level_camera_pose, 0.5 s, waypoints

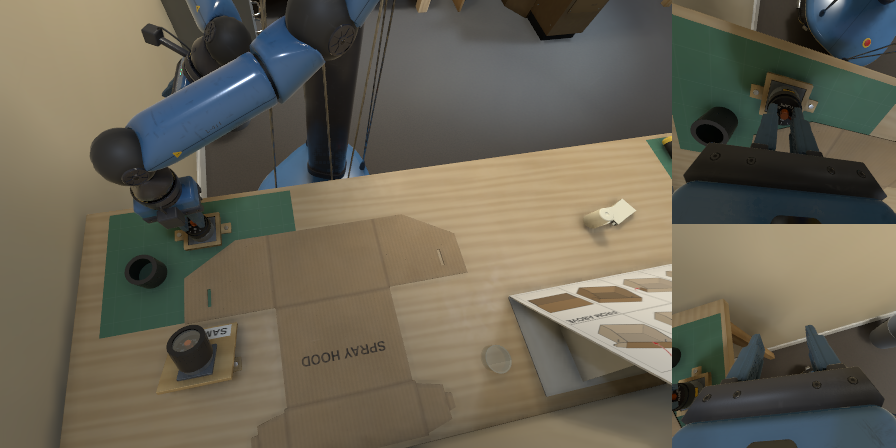R -325 522 463, -74 67 -4, -5 0 100, 59. L -261 581 233, 0 100 0, 96 0 27, 21. Base. Camera 649, 5 93 37, 100 -5 0
R419631366426567496495500600059 L435645308500600500596500527021 B500500500

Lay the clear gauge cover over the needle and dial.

R413632356431570483466490594084 L440640306500600497593501536061
